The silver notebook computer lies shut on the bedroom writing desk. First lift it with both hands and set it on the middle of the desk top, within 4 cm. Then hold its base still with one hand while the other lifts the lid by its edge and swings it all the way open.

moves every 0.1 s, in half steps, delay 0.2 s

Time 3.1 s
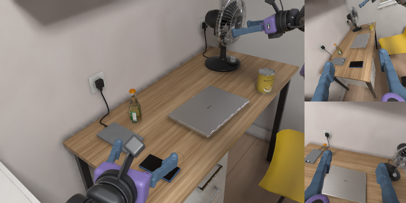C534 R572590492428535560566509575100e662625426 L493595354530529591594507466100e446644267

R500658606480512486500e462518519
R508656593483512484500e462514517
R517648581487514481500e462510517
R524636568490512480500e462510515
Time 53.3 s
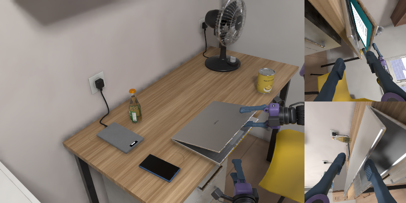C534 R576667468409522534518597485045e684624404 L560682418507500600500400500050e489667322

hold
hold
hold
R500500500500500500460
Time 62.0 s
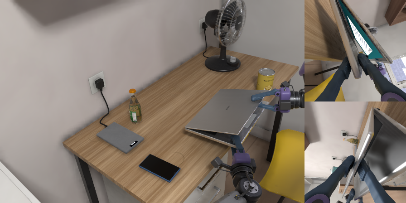C534 R587653477404512526510599491005e686621401 L562665437507495600507400495013e496655333

R502478500 L502480500
R502486500506500501500
L500494500
L500496500503500507500
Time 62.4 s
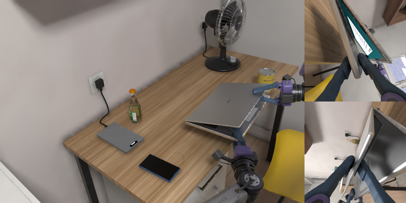C534 R587648477404512526510599491005e686620401 L562660438507495600507400494013e495653334

hold
hold
R500496498506498501500 L500496498502500509500
Le499490504
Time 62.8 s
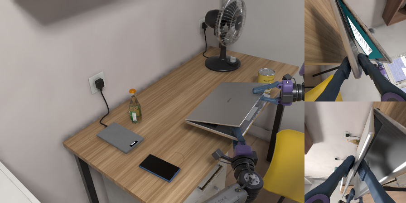C534 R588647477404511526510599492005e686620400 L562660438508494600508401494013e495653334

R500494498506500499500
R500494498
R500498498 L500500498
R502502500 L502504500
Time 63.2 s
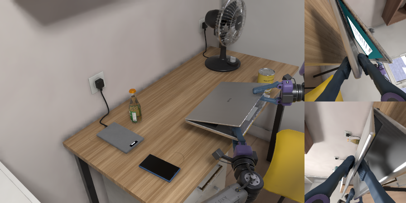C534 R588647477404511526509599492005e686620401 L562660438508494600509401493014e495653334

R502508502 L502510500
R504516503 L504518501
R506524503 L506526503
R507530505504500499500 L507532503501500504500
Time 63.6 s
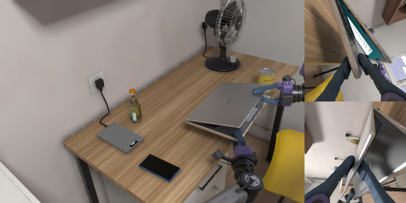C534 R588649478404511526509599492005e686620401 L563661438508494600509401493014e496653334

R507532505 L507534503499500504500e516512501
R506532503503500496500 L506534503499500504500e514510501
R504530503503500494500 L504530503498500502500e513510498
R502526502503500494500 L502528500498500500500e511510498
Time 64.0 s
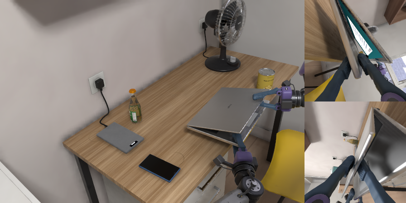C534 R589656479404511526510599492005e685621403 L564669439507494600508401494014e500657334

R500524500501500494500 L502526500498500500500e509508498
R500524500501498494500 L500524498496500499500e507510497
R498520500501498494500 L500520498496500499500e505508497
R500516500501500494500 L498516500498500500500e504506499
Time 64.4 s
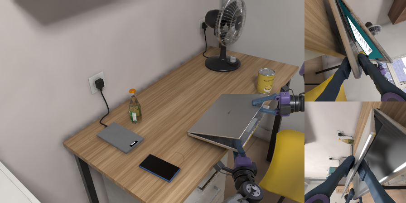C534 R589664480405516526514599490005e683622405 L565676440507496600505400496014e502660333

R498514500501500494500 L498514498496500499500e502504500
R498512502 L498512498496500497500e500504498
R496506501501500496500 L500506498e500502498
Le500502500
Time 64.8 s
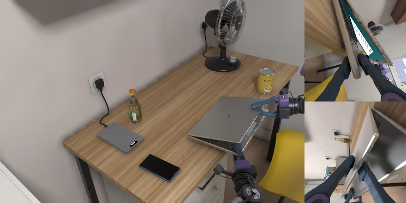C534 R590668480405520525517598488005e682621407 L565680440507499600504400499013e503662332

R496500501
hold
hold
R496502501498500500539
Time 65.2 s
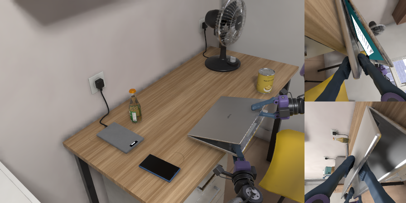C534 R590669480405521525519598488005e682621407 L565681440507499600503400499013e504662332

hold
hold
hold
hold
hold
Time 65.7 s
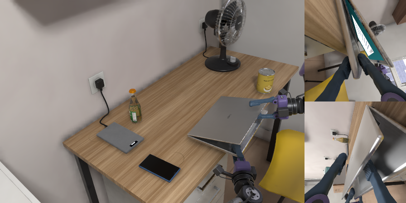C534 R589669480405521524519597487045e682621407 L565681440507499600503400499013e504662332

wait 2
R498500498
R495500493
R489498484500498502500
R483498474500496502500
R474498464498494500500
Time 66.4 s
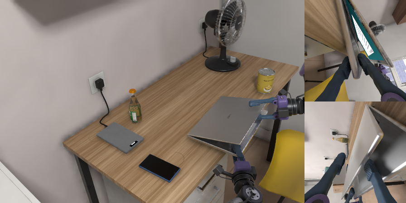C534 R588669479405521524519597487045e682621407 L565681440507499600503400499013e504662332

R468498455498492500500
R463498448498490502500
R462498446498490502500
R460496443500490502500e501504494
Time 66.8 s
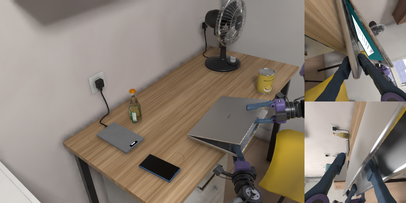C534 R582669470404521519519597487045e683621406 L565681440507499600503400499013e504662332

R462496444500490502500e501508496
R465498448498492502500
R470498457498494500500
R476498467500494500500
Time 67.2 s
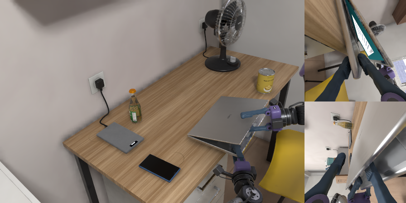C534 R575668459403520513518598487045e683622406 L565681440507499600503400499013e504662332

R484498477500494500500
R492498486
R497498495
hold
